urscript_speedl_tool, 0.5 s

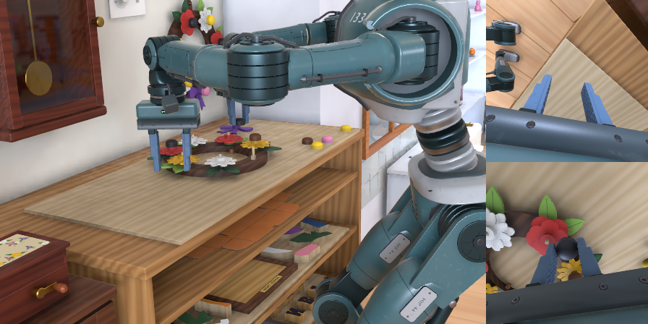R -26 401 1786, 0 100 0, 87 0 50, 30. L -147 347 1185, 0 100 0, -100 0 6, 46. Base. Camera 492, -1 28 96, 100 4 0

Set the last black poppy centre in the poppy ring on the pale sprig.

speedl(in_tool([0.007, -0.055, 0.013, 0.00, 0.00, 0.00]), a=5) # right
rq_move(255) # right
speedl(in_tool([0.000, 0.000, 0.000, 0.00, 0.00, 0.00]), a=5) # left
rq_move(149) # left
set_base([0.000, 0.000, 0.000])
